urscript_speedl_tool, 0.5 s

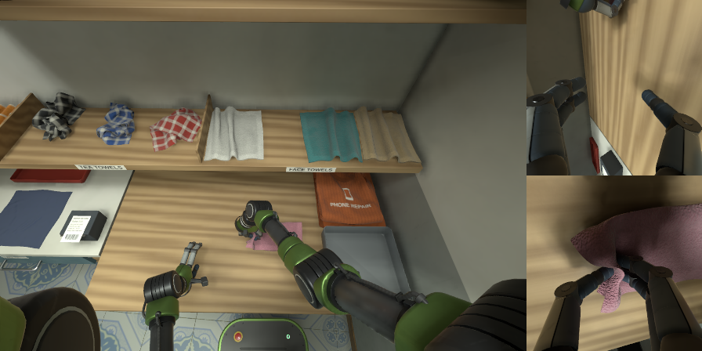R -43 992 389, 19 98 0, 98 -19 -1, 1, tips 0 -8 142, 12 10 146, -12 10 147. L -241 876 265, 12 58 80, -9 81 -58, 78, tips 0 49 145, 12 -47 146, -12 -47 146. Base. Head 0 54. Camera 1013, 0 81 58, 100 0 0

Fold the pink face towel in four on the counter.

speedl(in_tool([-0.001, 0.041, -0.100, -0.30, 0.06, -0.21]), a=5) # right
rq_move(255) # right
set_thumb([0.000, 0.000, 0.000]) # right
set_index([0.000, 0.000, 0.000]) # right
set_middle([0.000, 0.000, 0.000]) # right
speedl(in_tool([0.000, 0.000, 0.000, 0.00, 0.00, 0.00]), a=5) # left
rq_move(95) # left
set_thumb([0.000, 0.000, 0.000]) # left
set_index([0.000, 0.000, 0.000]) # left
set_middle([0.000, 0.000, 0.000]) # left
set_base([0.000, 0.000, 0.000])
set_head([0.00, 0.00])
